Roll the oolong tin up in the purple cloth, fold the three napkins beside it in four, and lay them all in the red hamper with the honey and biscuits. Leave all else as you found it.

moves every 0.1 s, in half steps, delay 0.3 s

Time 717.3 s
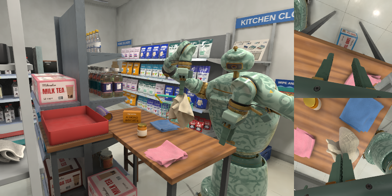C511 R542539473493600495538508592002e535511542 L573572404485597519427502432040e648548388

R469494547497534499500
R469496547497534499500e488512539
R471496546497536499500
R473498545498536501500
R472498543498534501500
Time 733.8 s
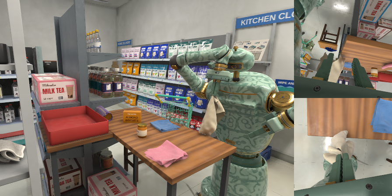C511 R587542476483598488420493560002e546499533 L612574426457567560418499442040e708550394

R506504498504468505500
R504506499506466504500
R502506499506466504500
R503508497506466504500
R504508499506468504500
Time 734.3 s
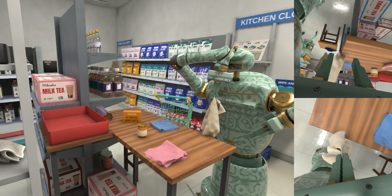C511 R588543475483598488406487532002e547499533 L612574426457567560418499442040e708550394

R504508500506468504500
R502508499506466504500
R502510499506466504500
R502510499505468502500
R503510501505468502500
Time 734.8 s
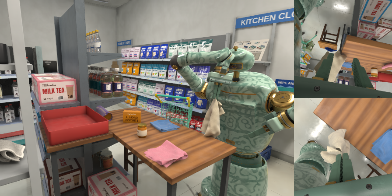C511 R589546474483598488402482497002e547499532 L612574426457567560418499442040e708550394

R503510501506466504500
R502510499506466504500
R499512498506468504500
R491518495505476502500 L502500499497500497500
R482524488503484501500 L501500497491500495497
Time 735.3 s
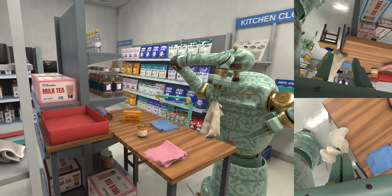C511 R589548474483598488407480469002e547500531 L612574426457567560418499442040e708550394

R468530478504488499500 L499500498489500494500
R458536471504488499500 L499500496491500493500
R452538465504488499500 L496500495491500493500
R449536464502490499500 L495500493491500493500
R449534464501494497500 L495498493491500493500e472522490
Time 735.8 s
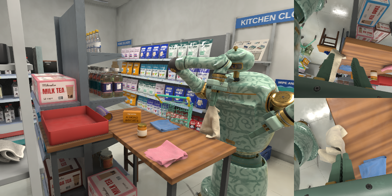C511 R584555470484598490415481452002e545503530 L612574425459572556418499442037e706551393

R452532465 L493496494489500494500
R451532463 L493498492489500494500
R448530462500498500500 L492496490491500493500
R448528462502500499500 L492496490491500493500
R448526462501500497500 L490496491489500494497
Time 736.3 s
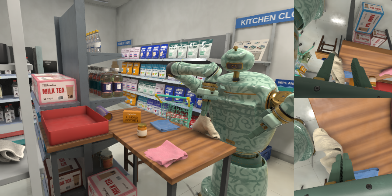C511 R570565461487599491417484446002e541511528 L611574423464579549418499442037e699556390

R448524462 L489496489489498494500
R450520466 L489496489491498493500
R454516466500500500500 L489494489491500493500
R454514466 L489494489491500493500
R454512466 L489494487491500493500
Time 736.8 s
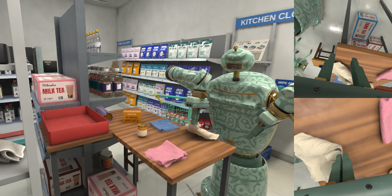C511 R554573449489599492417486445002e540518523 L608573420470586541419499442034e689558387

R455510468 L489494489489500494500
R460508469 L489492489490500496500
R460508471 L487492490490500496497
R460506471 L487494488491500493500
R464502474 L489494489491500493500
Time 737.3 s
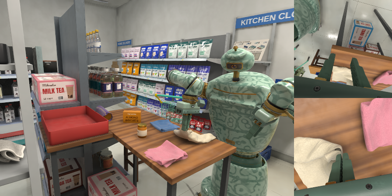C511 R543577441489599493417487445002e542521518 L605572417475591534419499442034e682557386

R479500485 L495496493
R494498496 L499498498497500499500
hold
hold
R500498500
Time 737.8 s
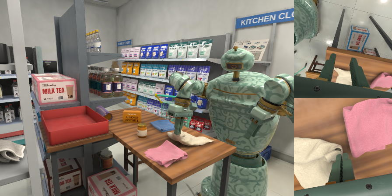C511 R535578435489599493417487445002e545525512 L602571414479594528418499442031e676554385

hold
hold
R501516502
R501532502
R500534500
R503522501500500500513
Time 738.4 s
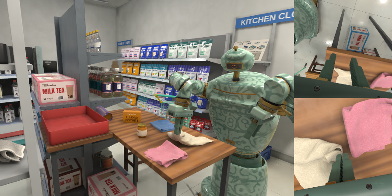C511 R534579435489599492417486445002e545525512 L602571414479594527418499442031e675554385

R503510501
hold
hold
hold
hold
